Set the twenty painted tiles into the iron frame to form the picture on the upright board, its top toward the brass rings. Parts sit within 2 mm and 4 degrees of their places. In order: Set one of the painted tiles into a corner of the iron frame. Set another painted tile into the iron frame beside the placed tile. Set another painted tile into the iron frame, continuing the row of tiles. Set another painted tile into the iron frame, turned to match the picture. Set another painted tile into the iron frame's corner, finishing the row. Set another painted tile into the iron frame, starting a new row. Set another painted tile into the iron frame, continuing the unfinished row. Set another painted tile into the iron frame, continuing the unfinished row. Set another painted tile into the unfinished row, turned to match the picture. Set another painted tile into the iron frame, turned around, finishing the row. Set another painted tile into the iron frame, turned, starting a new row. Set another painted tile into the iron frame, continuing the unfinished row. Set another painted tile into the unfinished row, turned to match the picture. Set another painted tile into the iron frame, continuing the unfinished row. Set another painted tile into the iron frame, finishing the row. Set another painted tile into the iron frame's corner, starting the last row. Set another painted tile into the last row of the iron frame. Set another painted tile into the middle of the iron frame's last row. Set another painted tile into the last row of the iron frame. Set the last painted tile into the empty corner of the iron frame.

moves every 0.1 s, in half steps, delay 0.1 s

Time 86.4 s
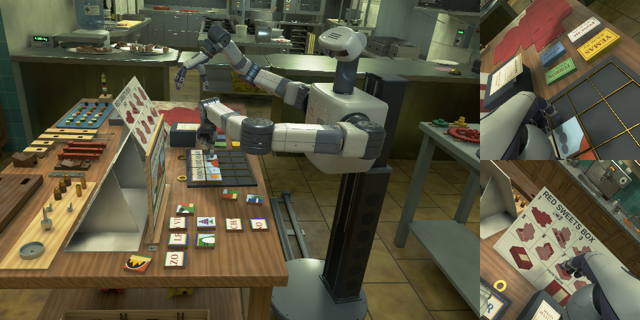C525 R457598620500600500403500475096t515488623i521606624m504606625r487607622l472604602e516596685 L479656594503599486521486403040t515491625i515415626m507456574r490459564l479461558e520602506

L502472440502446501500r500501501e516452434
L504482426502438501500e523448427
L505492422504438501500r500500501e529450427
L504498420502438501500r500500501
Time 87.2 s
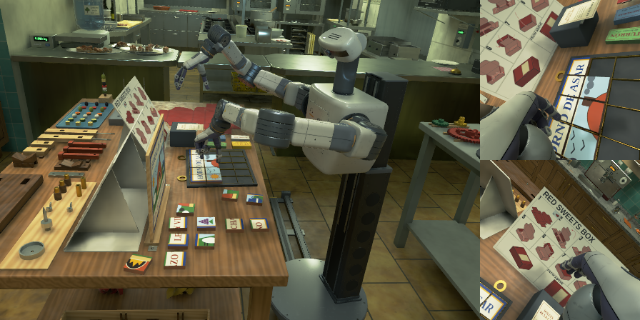C525 R457598620500600500403500475096t515488623i521606624m504606625r487607622l472604602e516597685 L481651565509600496586490450040t515491625i515415626m507456574r490460566l478461559e529586480

L504500420499438502500e525480466
L504500420499436502500e524480470
L504500420499438502500e523484472
L504500420499438502500e520490477
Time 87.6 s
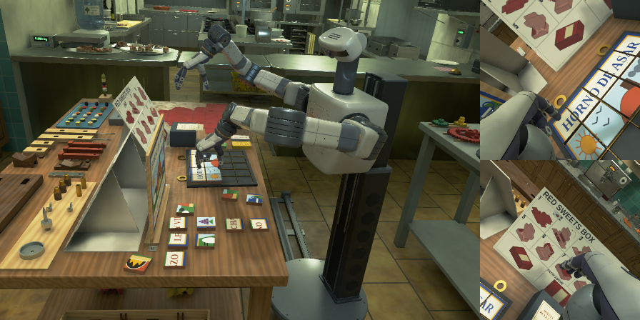C525 R457598620500600500403500475096t515488623i521606624m504606625r487607622l472604602e516597685 L482651548508600500599492492040t515491625i515415626m507456574r490460566l478461559e535582472

L504500420499436502500e519490479
L505500418497436501500e516492482
L507502418497438501500e515494484
L505500422497438501500e513494485
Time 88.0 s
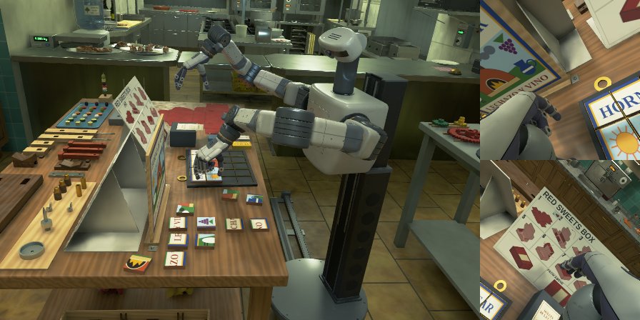C525 R457598620500600500403500475096t515488623i521606624m504606625r487607622l472604602e516597685 L483651531506600503593494537040t515491625i515415626m507456574r490460566l478461559e539580467

L505500422497438501500e509498490
L504500420497438501500e510498488
L506502420496438501500e510500488
L506500420496438501500e507504490
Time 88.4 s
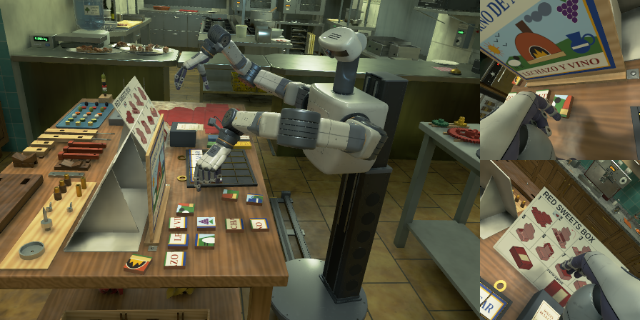C525 R457598620500600500403500475096t515488623i521606624m504606625r487607622l472604602e516597685 L484651515503600504568495573040t515491625i515415626m507456574r490460566l478461559e542579463

L504502420496438501500e507504490
L503504421497438501500e507504490
L506508420496438499500
L506516420496438499500
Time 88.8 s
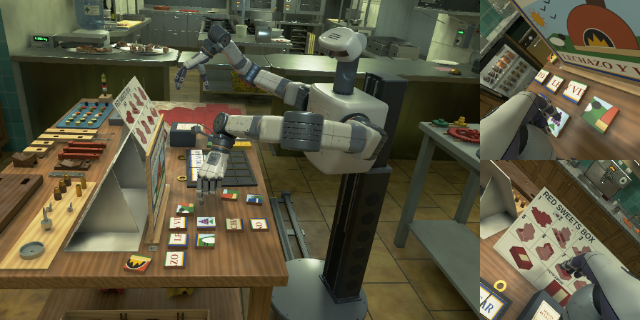C525 R457598620500600500403500475096t515488623i521606624m504606625r487607622l472604602e516597685 L485651498500600502530498595040t515491625i515415626m507456574r490460566l478461559e544580461

L505524424496440499500
L502530440498452499500
L502530461498468499500
L502520482497484501500
